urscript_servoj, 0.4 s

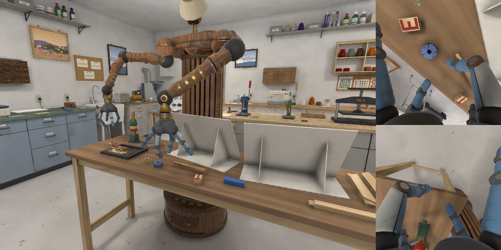R joints 91 100 -134 114 80 -46 -126, 392 -611 908, 0 1 -100, -86 51 0, 58, tips 0 -39 179, 147 0 157, 0 39 179, -146 0 157. L joints 30 89 -124 91 87 -55 67, 695 150 889, 3 0 -100, -100 -7 -3, 63, tips 0 41 179, 146 0 157, 0 -42 179, -146 0 158. Torso joints 457. Base. Camera 1493 707 1236, -87 -46 -20, -47 88 0
servoj([1.5883, 1.7468, -2.3382, 1.9926, 1.4046, -0.7950, -2.2029]) # right
rq_move(179) # right
set_thumb([0.000, -0.039, 0.179]) # right
set_index([0.147, 0.000, 0.157]) # right
set_middle([0.000, 0.039, 0.179]) # right
set_ring([-0.146, 0.000, 0.157]) # right
servoj([0.5205, 1.5608, -2.1700, 1.5874, 1.5153, -0.9522, 1.1663]) # left
rq_move(172) # left
set_thumb([0.000, 0.041, 0.179]) # left
set_index([0.146, 0.000, 0.157]) # left
set_middle([0.000, -0.042, 0.179]) # left
set_ring([-0.146, 0.000, 0.158]) # left
set_torso([0.457])
set_base([0.000, 0.000, 0.0000])

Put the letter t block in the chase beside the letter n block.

servoj([1.5908, 1.7548, -2.3331, 1.9980, 1.4130, -0.7972, -2.2067]) # right
set_ring([-0.147, 0.000, 0.157]) # right
servoj([0.6717, 1.5723, -2.1760, 1.5074, 1.6029, -0.9554, 0.9232]) # left
rq_move(173) # left
set_ring([-0.146, 0.000, 0.157]) # left
set_torso([0.452])
set_base([0.000, 0.000, -0.0002])
